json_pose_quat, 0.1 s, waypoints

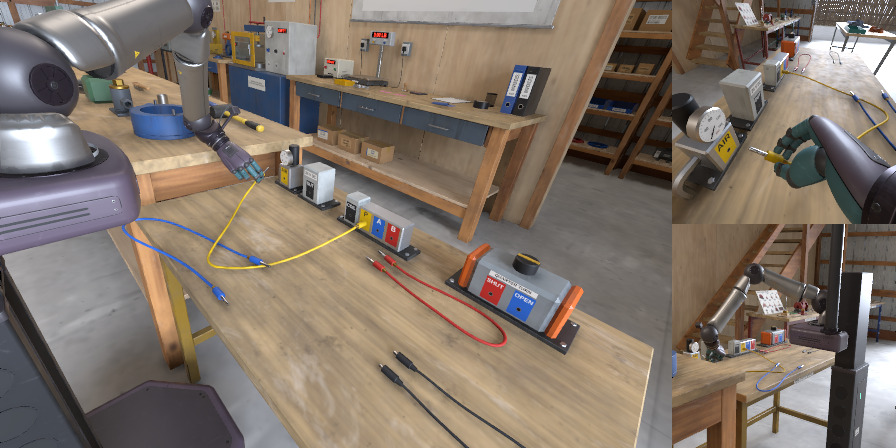R 543 263 67, 55 -2 -84, -4 -100 0, 7, tips 13 34 124, 25 57 125, 6 57 126, -10 42 56, -22 42 51. Base. Camera 53 -588 460, 62 61 -49, 73 -68 9
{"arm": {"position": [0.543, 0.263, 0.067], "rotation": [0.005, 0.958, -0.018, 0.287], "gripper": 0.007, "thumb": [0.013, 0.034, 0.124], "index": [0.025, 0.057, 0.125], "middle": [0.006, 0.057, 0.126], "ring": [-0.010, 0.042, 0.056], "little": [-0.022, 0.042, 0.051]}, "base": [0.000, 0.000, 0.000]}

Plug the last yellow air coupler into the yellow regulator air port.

{"arm": {"position": [0.564, 0.264, 0.052], "rotation": [0.003, 0.990, -0.059, 0.130], "gripper": 0.000, "thumb": [0.017, 0.054, 0.117], "index": [0.022, 0.047, 0.122], "middle": [0.005, 0.047, 0.121], "ring": [-0.009, 0.041, 0.057]}}
